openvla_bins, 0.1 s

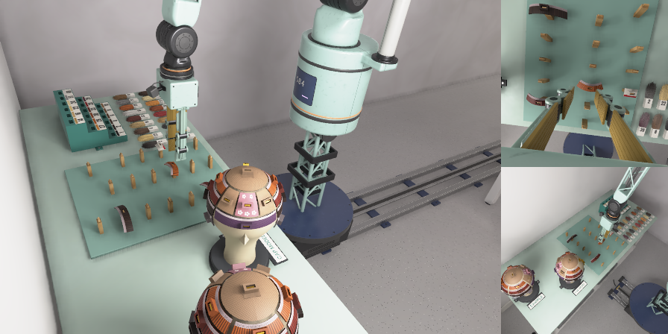R -229 -58 1183, -11 82 56, -49 -53 69, 52. Camera 788, 8 -80 -59

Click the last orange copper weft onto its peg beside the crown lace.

125 131 132 131 129 126 75
